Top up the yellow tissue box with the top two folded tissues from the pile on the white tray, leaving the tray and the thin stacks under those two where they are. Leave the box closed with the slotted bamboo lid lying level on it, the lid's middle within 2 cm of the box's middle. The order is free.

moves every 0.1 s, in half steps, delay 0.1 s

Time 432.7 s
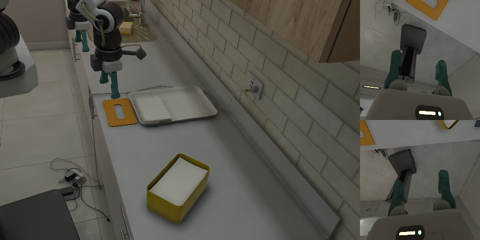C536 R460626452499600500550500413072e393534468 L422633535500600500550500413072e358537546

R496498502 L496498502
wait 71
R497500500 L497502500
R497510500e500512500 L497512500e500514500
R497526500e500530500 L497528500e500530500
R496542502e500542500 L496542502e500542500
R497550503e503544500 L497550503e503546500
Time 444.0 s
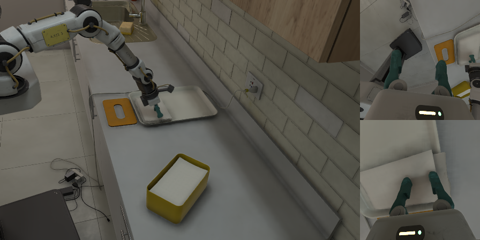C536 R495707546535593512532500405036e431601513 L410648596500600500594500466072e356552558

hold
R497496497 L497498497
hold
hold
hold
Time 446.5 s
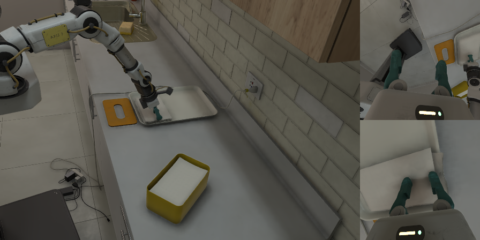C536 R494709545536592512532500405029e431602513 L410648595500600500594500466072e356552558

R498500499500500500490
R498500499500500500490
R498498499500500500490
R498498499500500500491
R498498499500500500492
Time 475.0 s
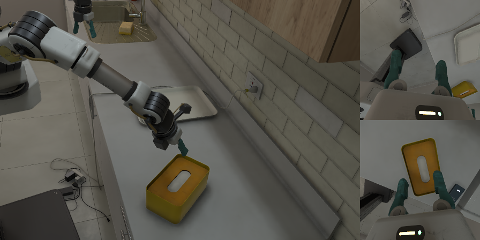C536 R509664439533590529584486448052e422581433 L411648595500600500594500466072e357552558

done
